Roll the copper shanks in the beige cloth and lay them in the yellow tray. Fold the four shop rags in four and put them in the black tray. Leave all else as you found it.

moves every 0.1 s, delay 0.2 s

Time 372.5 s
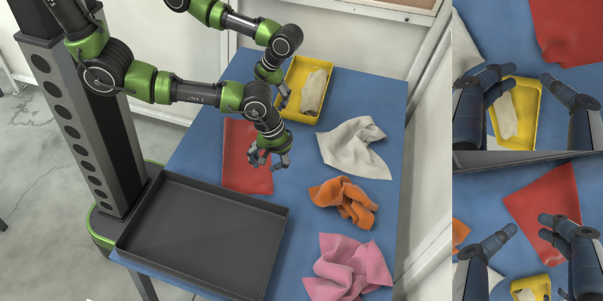C549 R527694407489599512409485539027t500477646i512522646m488522646e433620418 L539693469523597490412525540031t500525645i512477647m488477646e469621512

hold
hold
hold
hold
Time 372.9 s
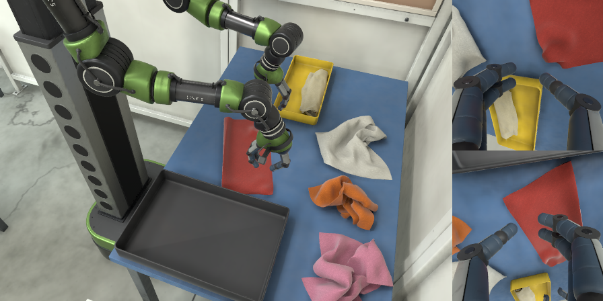C549 R527693407490599512409486539027t500477646i512522646m488522646e433620418 L539693469524597490412526540031t500525645i512477647m488477646e468621512

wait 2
R498500502499502499500t500491500i500508500m500508500 L503495502501503499500
R497500505499505499500t500483500i500516500m500517500 L507490504501506497500
R496500510498509499500t500476500i500523500m500524500 L513483507502510495500
R495500513498512499500t500480500i500521500m500521500 L518478510503513494500
R494500515497514499500m500513500 L522475511504516493500
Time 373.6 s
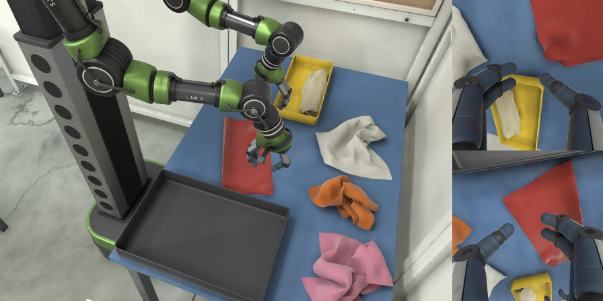C549 R527693407490599512410486541042t500470646i512529647m488529647e432620419 L540692469524596490413526542031t500525645i512477647m488477646e468621512

R494500515497515499500 L524473511504517492500
R495500515497515499500 L523473511504517491500
R495500515497515499500 L523473511504517491500
R494500516497515500500 L523473512504517491500
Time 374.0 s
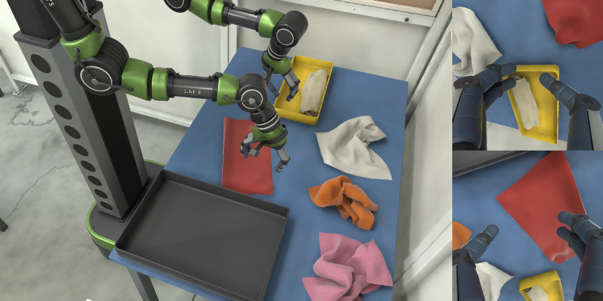C549 R526694412493599510416489554081t500450646i512549647m488548647e430621421 L547685472530595488424531557031t500525645i512477647m488477646e469621512

R494500515497515500500 L523473512505516492500
R494500516497515499500 L524473512505516492500
R494501516497515499500 L524473510504517492500
R494501515497515499500 L523474510505517492500
